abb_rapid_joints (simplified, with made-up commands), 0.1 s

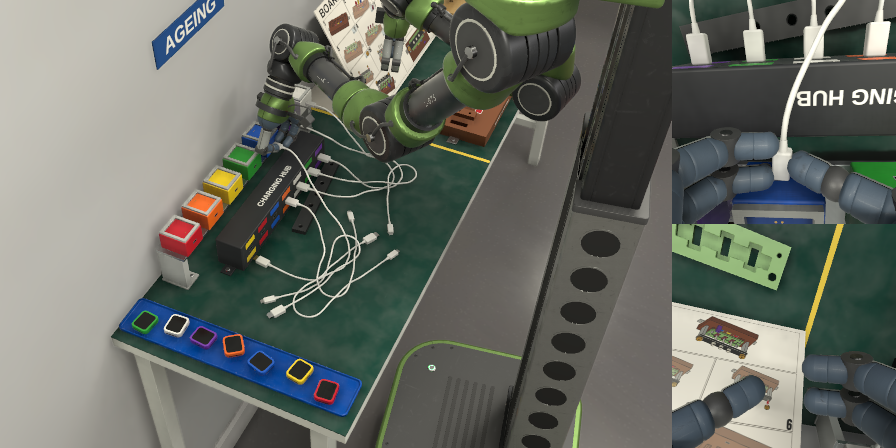R joints 21 -16 126 -32 -85 -123, 353 -386 158, 8 1 -100, -15 99 0, 22, tips 0 -20 130, 12 19 131, -12 19 130. L joints -42 31 59 -35 -102 -69, 526 -107 100, 3 -8 -100, 31 95 -6, 6, tips 0 11 129, 12 -12 130, -12 -13 131. Torso joints 777. Base. Camera 37 1174 1292, 19 -67 -72, -96 -27 0
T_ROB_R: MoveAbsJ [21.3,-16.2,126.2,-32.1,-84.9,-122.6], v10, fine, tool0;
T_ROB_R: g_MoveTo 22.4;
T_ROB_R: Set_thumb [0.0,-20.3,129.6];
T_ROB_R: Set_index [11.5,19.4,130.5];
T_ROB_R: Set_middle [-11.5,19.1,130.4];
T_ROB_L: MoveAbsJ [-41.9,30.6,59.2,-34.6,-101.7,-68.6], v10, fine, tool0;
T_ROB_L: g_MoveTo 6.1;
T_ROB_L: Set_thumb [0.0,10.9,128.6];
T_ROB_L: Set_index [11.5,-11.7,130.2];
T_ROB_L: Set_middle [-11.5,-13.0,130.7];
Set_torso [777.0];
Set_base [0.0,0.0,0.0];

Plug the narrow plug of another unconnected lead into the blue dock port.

T_ROB_R: MoveAbsJ [21.2,-15.9,125.8,-32.1,-84.9,-122.6], v20, fine, tool0;
T_ROB_R: Set_thumb [0.0,-21.0,129.0];
T_ROB_R: Set_index [11.5,19.6,131.2];
T_ROB_L: MoveAbsJ [-41.4,32.5,56.6,-34.5,-100.4,-67.5], v150, fine, tool0;
T_ROB_L: g_MoveTo 0.0;
T_ROB_L: Set_thumb [0.0,4.9,125.2];
T_ROB_L: Set_index [11.5,-5.6,127.3];
T_ROB_L: Set_middle [-11.5,-6.6,127.1];
Set_base [0.1,0.0,0.0];
